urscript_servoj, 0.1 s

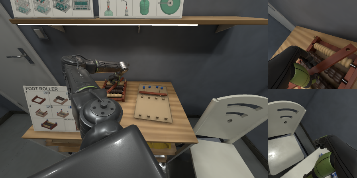R joints 107 50 -72 114 -100 98 -118, 454 -187 381, 0 0 -100, 100 0 0, 96, tips 15 -12 123, 21 106 124, 4 106 125, -13 107 122, -28 104 102. L joints 71 103 -92 93 60 -86 122, 210 701 100, 1 0 -100, 58 -82 0, 17, tips 16 -29 124, 24 -62 126, 6 -62 125, -10 -43 56, -22 -42 51. Torso joints 366. Base. Head 62 42. Camera 60 76 601, 35 65 -67, 88 -47 0
servoj([1.8702, 0.8723, -1.2486, 1.9949, -1.7498, 1.7082, -2.0660]) # right
rq_move(0) # right
set_thumb([0.015, -0.012, 0.123]) # right
set_index([0.021, 0.106, 0.124]) # right
set_middle([0.004, 0.106, 0.125]) # right
set_ring([-0.013, 0.107, 0.122]) # right
set_little([-0.028, 0.104, 0.102]) # right
servoj([1.2418, 1.7994, -1.6108, 1.6165, 1.0469, -1.5076, 2.1227]) # left
rq_move(209) # left
set_thumb([0.016, -0.029, 0.124]) # left
set_index([0.024, -0.062, 0.126]) # left
set_middle([0.006, -0.062, 0.125]) # left
set_ring([-0.010, -0.043, 0.056]) # left
set_little([-0.022, -0.042, 0.051]) # left
set_torso([0.366])
set_base([0.000, 0.000, 0.0000])
set_head([1.0830, 0.7346])

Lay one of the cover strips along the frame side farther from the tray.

servoj([1.2400, 1.8415, -1.6357, 1.5431, 1.0956, -1.5160, 2.1531]) # left
rq_move(248) # left
set_thumb([0.017, -0.044, 0.120]) # left
set_index([0.023, -0.054, 0.123]) # left
set_middle([0.006, -0.056, 0.122]) # left
set_ring([-0.010, -0.042, 0.056]) # left
set_little([-0.021, -0.042, 0.050]) # left
set_base([0.000, 0.000, -0.0002])
